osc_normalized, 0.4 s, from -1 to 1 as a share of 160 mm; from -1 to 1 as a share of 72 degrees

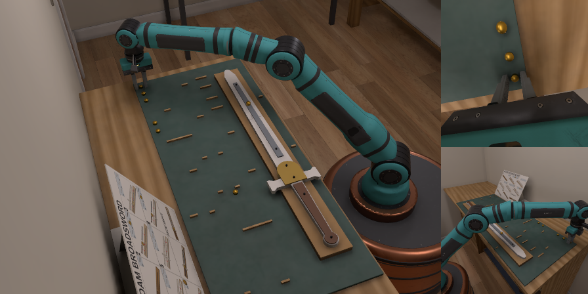R 953 -366 23, 0 0 -100, 98 19 0, 25. Base. Camera 812 1183 1167, -7 -71 -70, -99 15 -5

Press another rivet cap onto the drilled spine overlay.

[-0.001, 0.000, -0.003, 0.001, 0.001, 0.000, 1.00, 0.000, 0.000, 0.000]
